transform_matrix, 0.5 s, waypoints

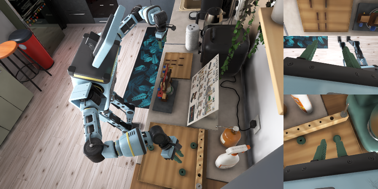R 576 -519 1044, 52 -27 -81, -26 -95 16, 26. L 452 268 1155, 1 0 -100, -33 -94 0, 70. Base. Camera 570 -783 2028, -21 55 -81, 98 12 -17
right matrix: 0.814 -0.262 0.519 0.576 -0.131 -0.952 -0.275 -0.519 0.566 0.156 -0.809 1.044; gripper: 0.026
left matrix: 0.942 -0.335 0.005 0.452 -0.335 -0.942 -0.002 0.268 0.006 0.000 -1.000 1.155; gripper: 0.070
base: 0.000 0.000 0.000

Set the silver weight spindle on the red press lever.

right matrix: 0.542 -0.644 0.540 0.653 -0.446 -0.765 -0.464 -0.617 0.712 0.011 -0.702 1.008
left matrix: 0.942 -0.335 0.006 0.453 -0.335 -0.942 -0.002 0.268 0.006 0.000 -1.000 1.155
